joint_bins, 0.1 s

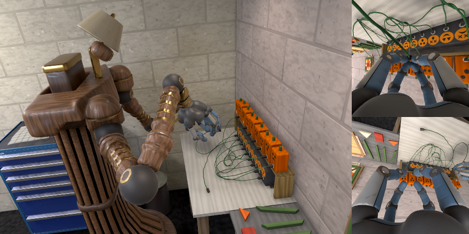R joints 72 93 -54 141 99 -95 11, 503 -263 420, 42 11 -90, 44 84 31, 35, tips 0 -27 179, 27 0 179, 0 27 178, -27 0 178. L joints 74 36 -80 137 43 -78 -38, 649 166 191, 67 -44 -60, 3 82 -58, 3, tips 0 16 176, 17 -3 176, 3 -6 171, -8 3 172. Torso joints 310. Base. Camera 364 -1204 986, 2 90 -44, 99 -7 -10

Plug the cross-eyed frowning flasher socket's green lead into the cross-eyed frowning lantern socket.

128 128 128 128 128 128 128 45 128 128 128 128 128 128 128 128 128 128 128 128 124 127 132 124 117 127 136 0 128 128 128 128 128 128 128 128 128 128 128 128 128 128 128 128
